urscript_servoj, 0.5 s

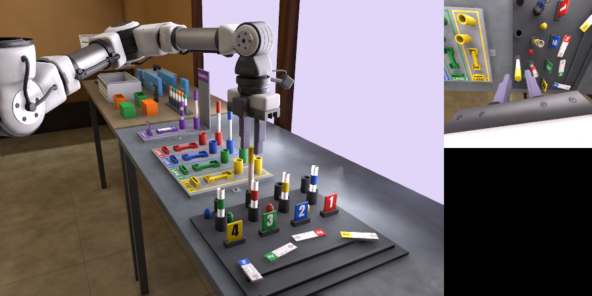R joints -32 101 84 110 77 92 100, 660 -188 960, 0 0 -100, 2 -100 0, 30. Torso joints 608. Base. Camera 147 -703 1239, 60 72 -36, 77 -64 -1
servoj([-0.5636, 1.7708, 1.4613, 1.9240, 1.3450, 1.5997, 1.7426])
rq_move(186)
set_torso([0.608])
set_base([0.000, 0.000, 0.0000])

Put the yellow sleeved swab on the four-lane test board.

servoj([-0.5647, 1.7519, 1.4888, 1.9369, 1.3730, 1.5787, 1.7373])
set_base([0.000, 0.000, -0.0001])
